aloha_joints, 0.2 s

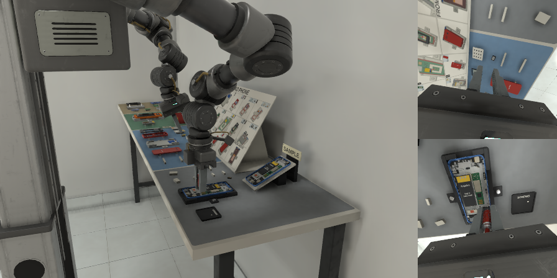R joints 70 -10 -122 96 -64 -23 7, 314 17 42, 0 0 -100, 16 -99 0, 15. L joints 75 58 -123 136 -54 -57 -114, 338 348 133, 35 5 -94, -94 1 -35, 22. Torso joints 936. Base. Camera 106 -773 430, 27 92 -29, 96 -28 0
[1.311, 1.008, -2.140, 2.380, -0.949, -0.997, -1.989, 0.20, 1.217, -0.169, -2.127, 1.678, -1.119, -0.402, 0.125, 0.13, 0.936, 0.000, 0.000, 0.000]

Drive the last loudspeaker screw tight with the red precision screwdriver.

[1.312, 1.007, -2.140, 2.380, -0.952, -0.997, -1.985, 0.20, 1.225, -0.171, -2.139, 1.682, -1.104, -0.398, -0.443, 0.00, 0.936, 0.000, 0.000, 0.000]
